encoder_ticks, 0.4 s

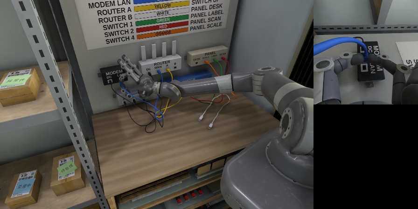R joints 54 103 74 89 -112 -25 24, 825 121 228, 71 70 9, -2 -10 99, 5, tips 0 -16 157, 30 126 156, 0 12 159, -30 126 156. Torso joints 883. Base. Camera 2 438 711, 68 -44 -59, -56 -82 -4
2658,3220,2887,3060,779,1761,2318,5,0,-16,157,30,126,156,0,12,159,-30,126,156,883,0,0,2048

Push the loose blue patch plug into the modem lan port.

2651,3205,2873,3035,774,1730,2353,0,0,2,145,30,126,156,0,-17,138,-30,126,156,883,0,0,2048
